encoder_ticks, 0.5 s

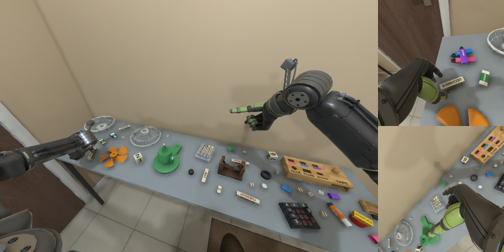R joints 83 29 -55 100 65 -91 141, 558 -20 345, 29 79 -54, 51 -60 -61, 72, tips 15 -12 123, 15 105 124, 6 43 74, -10 40 66, -21 39 60. L joints 59 83 -83 79 42 -69 141, 396 728 53, 37 20 -91, 45 -89 -1, 24, tips 15 -20 124, 15 -74 125, 7 -44 74, -10 -40 66, -22 -39 60. Torso joints 396. Base. Head 17 36. Camera 106 50 602, 77 23 -59, 30 -95 2
2990,2383,1417,3188,2791,1011,3652,72,15,-12,123,15,105,124,6,43,74,-10,40,66,-21,39,60,2724,2995,1106,2950,2524,1258,3647,24,15,-20,124,15,-74,125,7,-44,74,-10,-40,66,-22,-39,60,396,0,0,2048,2247,2459

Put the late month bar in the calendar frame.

2990,2383,1417,3188,2791,1011,3652,72,15,-12,123,15,106,124,7,43,74,-10,40,67,-21,39,60,2718,2979,1057,2931,2517,1296,3687,15,15,-29,124,16,-66,125,7,-44,72,-10,-40,64,-21,-39,59,396,0,0,2048,2247,2457
